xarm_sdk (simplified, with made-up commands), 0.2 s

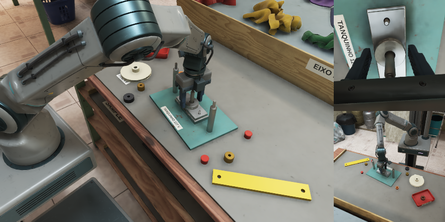R 538 -173 63, 0 1 -100, 96 -28 0, 59. Base. Camera 14 -579 661, 50 50 -70, 71 -70 0
arm.set_servo_cartesian([538.1, -172.7, 62.6, -179.9, -0.4, 73.8])
arm.set_gripper_position(459)
base.move(0.0, 0.0, 0.0)

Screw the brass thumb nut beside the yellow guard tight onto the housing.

arm.set_servo_cartesian([538.2, -172.7, 98.5, -180.0, -0.4, 73.8])
